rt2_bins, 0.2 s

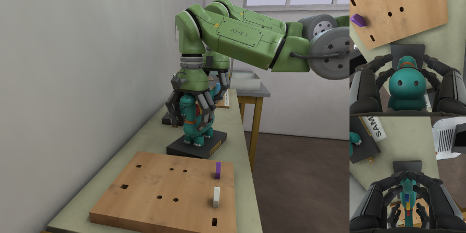R 517 60 119, 0 5 -100, -99 10 1, 0, tips 18 -8 144, 18 4 143, -18 17 147, -18 -18 147. L 533 211 82, 0 0 -100, 99 -10 0, 61, tips 19 38 146, 18 -39 146, -18 -38 146, -18 39 146. Base. Camera 317 756 299, 41 -85 -33, -90 -44 1

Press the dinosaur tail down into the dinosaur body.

0 128 129 128 121 128 128 255 128 125 129 128 134 130 128 133 131 128 123 130 128 128 128 128 128 128 130 128 128 128 128 128 128 128 128 128 128 128 128 128 128 128
